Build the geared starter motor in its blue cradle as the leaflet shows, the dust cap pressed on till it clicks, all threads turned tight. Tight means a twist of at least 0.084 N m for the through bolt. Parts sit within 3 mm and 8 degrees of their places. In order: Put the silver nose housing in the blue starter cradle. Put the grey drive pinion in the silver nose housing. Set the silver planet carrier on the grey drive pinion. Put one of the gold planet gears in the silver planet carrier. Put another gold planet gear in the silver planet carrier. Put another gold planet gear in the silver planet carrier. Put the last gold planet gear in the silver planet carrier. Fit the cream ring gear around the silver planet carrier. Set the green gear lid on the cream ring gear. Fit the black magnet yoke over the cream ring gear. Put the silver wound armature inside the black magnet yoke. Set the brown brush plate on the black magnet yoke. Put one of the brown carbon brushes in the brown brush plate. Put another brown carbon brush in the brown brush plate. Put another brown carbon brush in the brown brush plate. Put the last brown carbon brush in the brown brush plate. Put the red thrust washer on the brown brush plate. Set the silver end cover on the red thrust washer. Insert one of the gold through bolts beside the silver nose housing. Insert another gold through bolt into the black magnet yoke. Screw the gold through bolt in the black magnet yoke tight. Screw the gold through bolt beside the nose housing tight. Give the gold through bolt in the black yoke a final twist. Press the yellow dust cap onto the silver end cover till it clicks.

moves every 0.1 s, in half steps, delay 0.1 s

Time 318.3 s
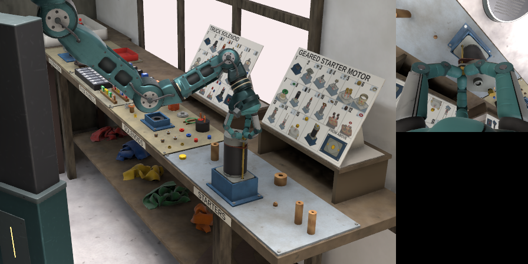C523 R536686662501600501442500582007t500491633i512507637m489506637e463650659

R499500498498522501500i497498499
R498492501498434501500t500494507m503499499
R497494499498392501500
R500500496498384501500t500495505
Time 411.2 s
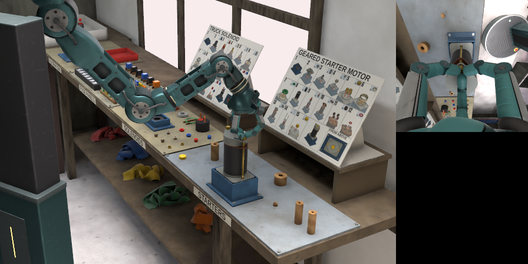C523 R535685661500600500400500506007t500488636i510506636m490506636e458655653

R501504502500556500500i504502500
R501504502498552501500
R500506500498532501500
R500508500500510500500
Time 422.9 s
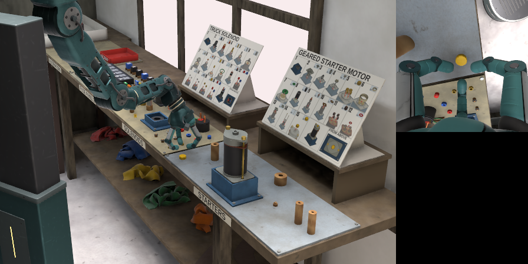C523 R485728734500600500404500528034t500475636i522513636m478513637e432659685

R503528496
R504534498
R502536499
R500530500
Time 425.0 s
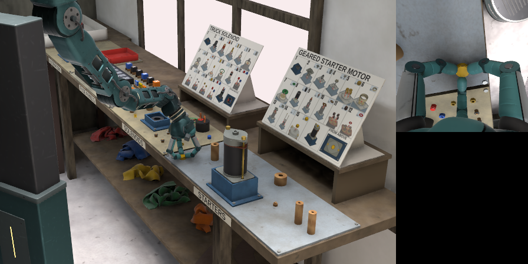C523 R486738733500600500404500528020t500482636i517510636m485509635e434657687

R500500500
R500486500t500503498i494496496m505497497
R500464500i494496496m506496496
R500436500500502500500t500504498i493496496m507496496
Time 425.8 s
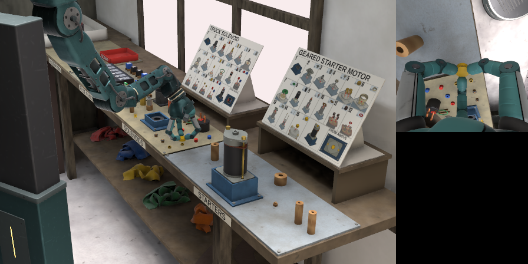C523 R486716733501600501405501531019t500482635i516509636m485509636e432660684

R512400487499506503500i490493493m510494493
R517404476498508501500t500507496i489493492m511493493
R525410465498508501500t500507495i489493491m511493492
R536422451500508500500t500508495i488492491m512493492
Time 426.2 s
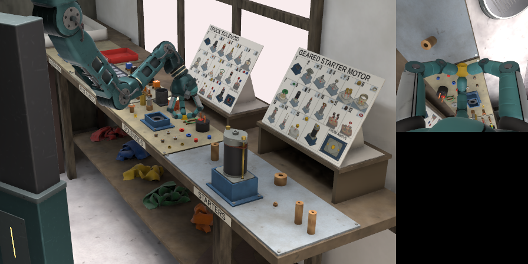C523 R489695729500600500407500536019t500482636i516509636m485509636e434658685

R545434437500508500500i487492491m512492491
R553452427498508501500t500509494i487491490m513492490
R557470422498506501500i487492490m512492491
R558484420500506500500t500508495i488492491m511493492
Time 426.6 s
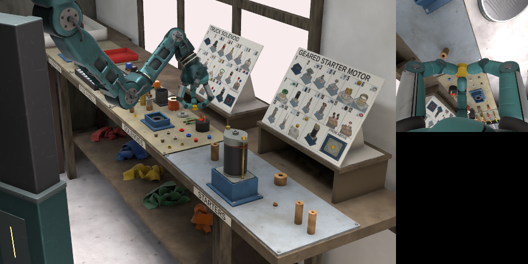C523 R499682715500600500409500542019t500483636i516509636m485509636e441656682

R559492417499508498500t500506496i490493492m510493493
R559498417497508499500i490493492
R559498417500506500500i490493492m510493493
R559500417500506500500i490493492m510493493
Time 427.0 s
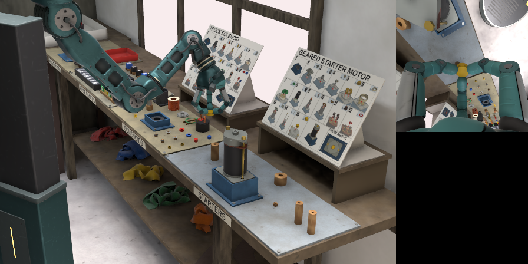C523 R512680697500600500411500546019t500482636i516509636m485509636e448656675

R560502419499506498500i490493492m510493493
R556502420499506498500i490493492m510493493
R552504425499506498500i490492492m510493493
R540504442i490492492m510493493
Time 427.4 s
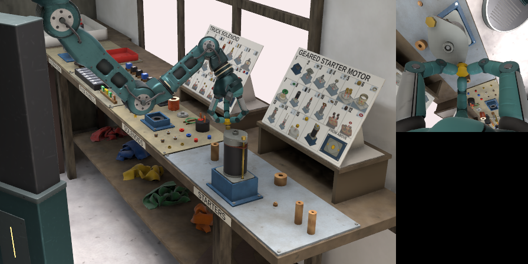C523 R525681679500600500414500550019t500482636i516509636m485509636e455655667

R528504462500502500500i490492492m510493493
R513504482i490492492m510493493
Ri490492492m510493493
R498500501499500498500i490492492m510493493
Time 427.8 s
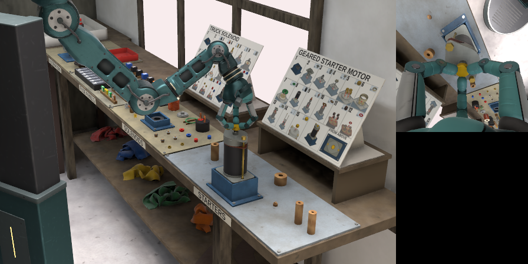C523 R530682671500600500414500552019t500482636i516509636m485509636e459653662

Ri490492492m510493493
Ri490492492m510493493
R500502500i490492491m510493493
R500506500i490492491m510493493
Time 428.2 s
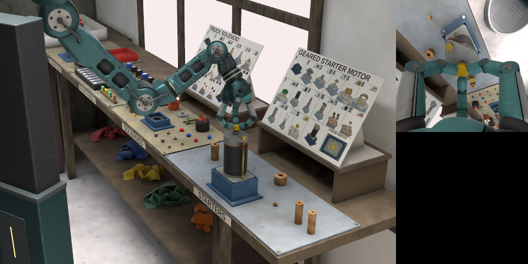C523 R530682672500600500414500552019t500482636i516509636m485509636e458653662

R498512501i490492491m510493493
R498516501501500497500i490492491m510493493
R498514501i490492491m510493493
R498508501i490492491m510493493
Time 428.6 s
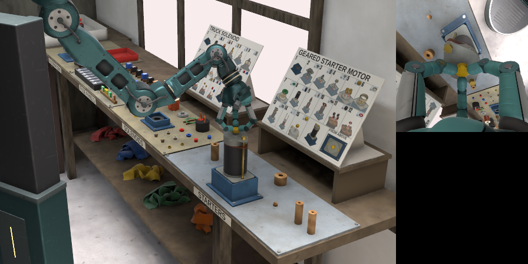C523 R530684672502600500414501552019t500482636i516509635m485509636e457654662

R500504500i490492491m510493493
Ri490492491m510493493
Ri490492491m510493493
Ri490492491m509493493
Ri490492491m509493493
R500502500t500509494i486490488m513491490
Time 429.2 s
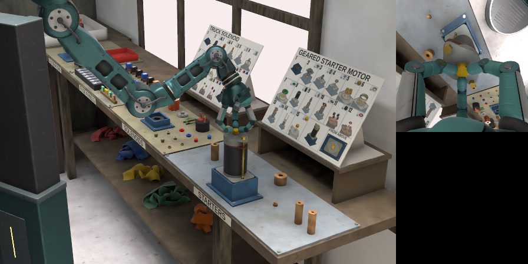C523 R530685672501600500414501552019t500482636i516509635m485509636e457655662

R500508500t500510494i485489487m514490489
R500512500i485489487m514490489
R499514498t500511493i484488486m515489488
R499516498t500513492i482487484m518488486
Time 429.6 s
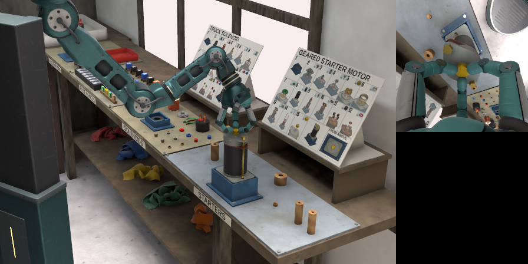C523 R530685672502600500414502551019t500483635i516509635m485509636e456655662

R500520500t500514490i480486481m520487483
R500524500t500515489i479486480m520486482
R499526498i479488482m522488481
R499528498
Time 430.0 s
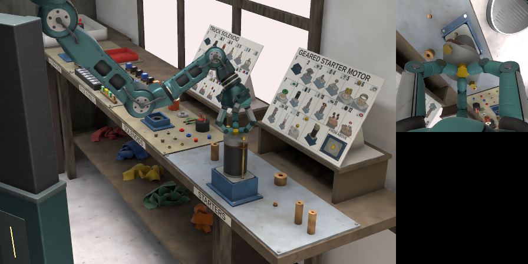C523 R530686672503600501414502551019t500483635i516509635m485509635e456655662

R499532498
R499534498
hold
R499528498
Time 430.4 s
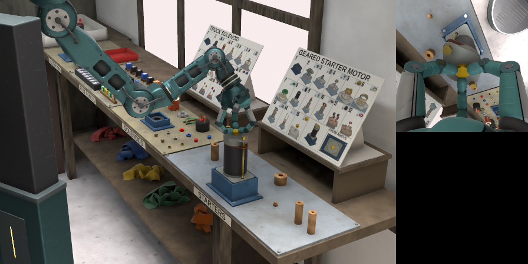C523 R530686672504600501414503551020t500482634i516510634m485509634e456655662

R499518498
R499508498
R499502498
R499498498
